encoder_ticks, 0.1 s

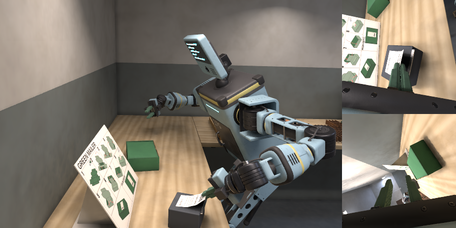R joints -1 72 28 121 138 -38 -144, 459 -320 191, 55 81 -21, -28 -5 -96, 30. L joints 111 104 -93 95 -37 66 -156, 394 523 121, 40 -66 -63, -59 35 -73, 0. Torso joints 376. Base. Camera 734 1325 631, -24 -94 -25, -97 24 3
2039,2866,2365,3424,3618,1618,411,30,3315,3235,985,3130,1623,2796,273,0,376,0,0,2048

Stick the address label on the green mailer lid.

2038,2866,2364,3424,3618,1618,410,30,3318,3224,1022,3136,1608,2807,318,0,376,0,0,2048
